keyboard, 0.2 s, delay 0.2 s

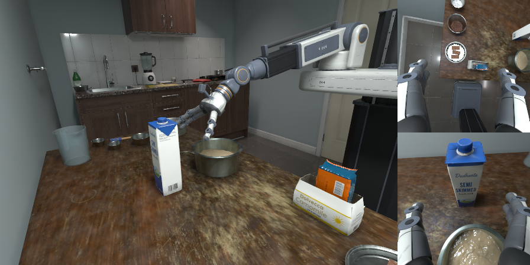R -31 199 617, -66 62 -42, -54 0 84, 126, tips 0 -83 141, 12 82 142, -12 82 142. L 415 -11 305, -42 90 -12, -56 -15 82, 126, tips 0 75 145, 12 -74 147, -12 -74 147. Camera 380, -1 32 95, 100 4 0

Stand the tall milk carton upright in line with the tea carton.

R> a3 f1 s1 thumb 0 3 2 index 0 -2 1 middle 0 -2 2
